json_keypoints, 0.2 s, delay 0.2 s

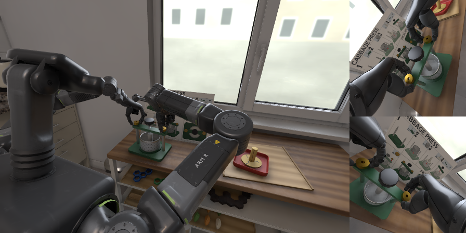R 584 -45 156, 0 0 -100, 100 8 0, 31, tips 14 23 125, 23 70 125, 6 69 125, -10 41 57, -22 42 52. L 585 112 155, 0 1 -100, -80 61 0, 30, tips 15 -25 124, 24 -69 125, 6 -70 126, -10 -41 57, -22 -41 51. Base. Camera -25 -341 539, 84 33 -43, 38 -93 3
{"right": {"points": [584.2, -44.8, 276.2, 558.6, -47.3, 156.3, 609.2, -43.3, 156.1], "thumb": [14.4, 23.4, 124.7], "index": [23.0, 69.8, 125.2], "middle": [5.7, 68.6, 125.3], "ring": [-9.9, 41.3, 57.4], "little": [-22.2, 41.6, 51.8]}, "left": {"points": [584.7, 111.1, 274.6, 564.8, 127.0, 154.7, 604.4, 96.9, 154.5], "thumb": [15.2, -24.9, 124.2], "index": [23.6, -69.5, 125.4], "middle": [6.2, -69.8, 125.7], "ring": [-9.9, -41.3, 56.5], "little": [-21.9, -41.5, 51.2]}, "base": [0.0, 0.0, 0.000]}

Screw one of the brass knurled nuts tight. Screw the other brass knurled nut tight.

{"right": {"points": [585.6, -46.3, 275.3, 568.2, -68.8, 155.4, 601.3, -24.6, 155.1], "thumb": [14.4, 21.4, 124.7], "index": [24.0, 71.8, 125.2], "middle": [6.7, 72.3, 125.3], "ring": [-9.9, 40.2, 64.9], "little": [-20.6, 37.6, 57.2]}, "left": {"points": [585.2, 110.1, 274.8, 558.4, 104.8, 154.8, 612.3, 115.5, 154.9], "thumb": [14.8, -21.9, 124.2], "index": [23.6, -72.1, 125.4], "middle": [6.2, -71.7, 125.6], "ring": [-9.9, -40.3, 63.5], "little": [-21.1, -39.9, 57.5]}}
